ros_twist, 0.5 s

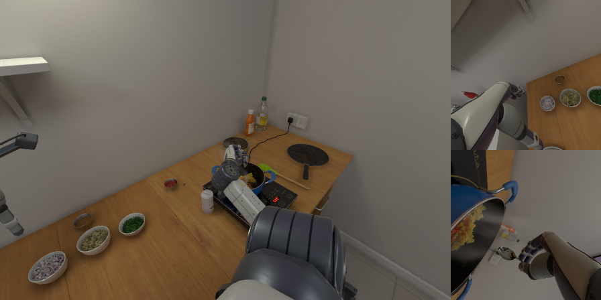R 310 -696 1045, -42 -88 -22, 89 -44 6, 2, tips 15 39 125, 24 55 125, 6 55 126, -11 43 57, -22 41 52. L 619 -83 1167, 0 0 -100, -100 0 0, 96, tips 15 12 123, 21 -106 124, 4 -106 125, -13 -107 122, -28 -104 102. Base. Head -63 33. Camera 91 -79 1499, 38 -75 -55, -89 -46 0

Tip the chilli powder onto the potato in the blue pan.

right_twist: {linear: {x: 0.000, y: 0.000, z: 0.000}, angular: {x: 0.00, y: 0.00, z: 0.00}}
right_gripper: {position: 0.000}
right_thumb: {thumb_x: 0.000, thumb_y: 0.000, thumb_z: 0.000}
right_index: {index_x: 0.000, index_y: 0.000, index_z: 0.000}
right_middle: {middle_x: 0.000, middle_y: 0.000, middle_z: 0.000}
right_ring: {ring_x: 0.000, ring_y: 0.000, ring_z: 0.000}
right_little: {little_x: 0.000, little_y: 0.000, little_z: 0.000}
left_twist: {linear: {x: 0.000, y: 0.000, z: 0.000}, angular: {x: 0.00, y: 0.00, z: 0.00}}
left_gripper: {position: 0.096}
left_thumb: {thumb_x: 0.000, thumb_y: 0.000, thumb_z: 0.000}
left_index: {index_x: 0.000, index_y: 0.000, index_z: 0.000}
left_middle: {middle_x: 0.000, middle_y: 0.000, middle_z: 0.000}
left_ring: {ring_x: 0.000, ring_y: 0.000, ring_z: 0.000}
left_little: {little_x: 0.000, little_y: 0.000, little_z: 0.000}
cmd_vel: {linear: {x: 0.000, y: 0.000}, angular: {z: 0.000}}
head: {pan: 0.00, tilt: 0.00}
